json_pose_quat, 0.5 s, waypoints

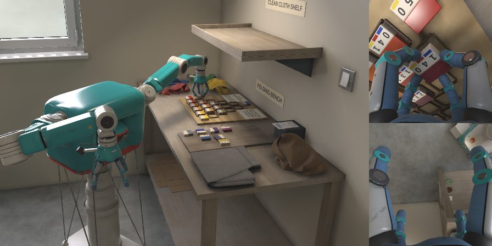R 418 -318 956, 0 1 -100, 0 100 1, 126, tips 0 -73 123, 72 0 123, 0 72 123, -72 0 123. L 12 867 862, 1 0 -100, -74 67 -1, 41, tips 0 27 123, 27 0 123, 0 -28 123, -27 0 123. Base. Camera 1274 -1111 1623, -53 76 -38, 82 58 1
{"right": {"position": [0.418, -0.318, 0.956], "rotation": [0.001, 0.000, 1.000, 0.005], "gripper": 0.126, "thumb": [0.000, -0.073, 0.123], "index": [0.072, 0.000, 0.123], "middle": [0.000, 0.072, 0.123], "ring": [-0.072, 0.000, 0.123]}, "left": {"position": [0.012, 0.867, 0.862], "rotation": [0.004, -0.406, 0.914, -0.003], "gripper": 0.041, "thumb": [0.000, 0.027, 0.123], "index": [0.027, 0.000, 0.123], "middle": [0.000, -0.028, 0.123], "ring": [-0.027, 0.000, 0.123]}, "base": [0.000, 0.000, 0.000]}

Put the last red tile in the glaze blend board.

{"right": {"position": [0.419, -0.317, 0.956]}, "left": {"position": [0.008, 0.870, 0.853], "rotation": [0.003, -0.409, 0.913, 0.001], "gripper": 0.026, "thumb": [0.000, 0.016, 0.119], "index": [0.012, 0.000, 0.117], "middle": [0.000, -0.013, 0.117], "ring": [-0.013, 0.000, 0.117]}}
